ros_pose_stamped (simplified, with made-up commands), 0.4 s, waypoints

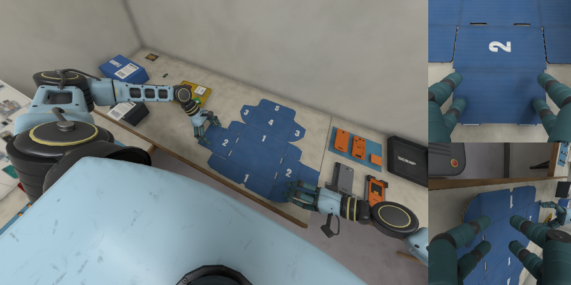R 293 -168 82, 0 77 -64, 0 64 77, 22, tips 19 -18 131, 19 20 131, -19 20 131, -19 -19 131. L 399 206 27, 0 -57 -82, -100 0 0, 90, tips 19 53 131, 19 -53 131, -19 -53 131, -19 53 131. Base. Head 29 63. Camera 104 28 600, 40 22 -89, 48 -88 0
right_pose: {position: {x: 0.2935, y: -0.1675, z: 0.0824}, orientation: {x: 0.001, y: 0.906, z: 0.423, w: 0.001}}
right_gripper: {position: 0.0218}
right_thumb: {thumb_x: 0.0187, thumb_y: -0.0180, thumb_z: 0.1310}
right_index: {index_x: 0.0186, index_y: 0.0199, index_z: 0.1312}
right_middle: {middle_x: -0.0186, middle_y: 0.0197, middle_z: 0.1311}
right_ring: {ring_x: -0.0186, ring_y: -0.0192, ring_z: 0.1310}
left_pose: {position: {x: 0.3986, y: 0.2055, z: 0.0266}, orientation: {x: 0.674, y: -0.675, z: 0.211, w: 0.211}}
left_gripper: {position: 0.0898}
left_thumb: {thumb_x: 0.0186, thumb_y: 0.0531, thumb_z: 0.1311}
left_index: {index_x: 0.0186, index_y: -0.0529, index_z: 0.1310}
left_middle: {middle_x: -0.0186, middle_y: -0.0526, middle_z: 0.1308}
left_ring: {ring_x: -0.0186, ring_y: 0.0530, ring_z: 0.1307}
base: {forward: 0.0000, left: 0.0000, turn_left: 0.000}
head: {pan: 0.499, tilt: 1.098}

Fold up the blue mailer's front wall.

right_pose: {position: {x: 0.2949, y: -0.1973, z: 0.0563}, orientation: {x: 0.004, y: 0.907, z: 0.421, w: 0.005}}
right_gripper: {position: 0.0241}
right_thumb: {thumb_x: 0.0187, thumb_y: -0.0195, thumb_z: 0.1310}
right_index: {index_x: 0.0186, index_y: 0.0203, index_z: 0.1313}
right_middle: {middle_x: -0.0186, middle_y: 0.0201, middle_z: 0.1312}
right_ring: {ring_x: -0.0186, ring_y: -0.0204, ring_z: 0.1314}
left_pose: {position: {x: 0.3971, y: 0.2055, z: 0.0160}, orientation: {x: 0.672, y: -0.677, z: 0.211, w: 0.213}}
left_gripper: {position: 0.0903}
left_thumb: {thumb_x: 0.0186, thumb_y: 0.0532, thumb_z: 0.1308}
left_index: {index_x: 0.0186, index_y: -0.0533, index_z: 0.1310}
left_middle: {middle_x: -0.0186, middle_y: -0.0577, middle_z: 0.1318}
left_ring: {ring_x: -0.0186, ring_y: 0.0530, ring_z: 0.1325}
base: {forward: 0.0003, left: 0.0000, turn_left: 0.000}
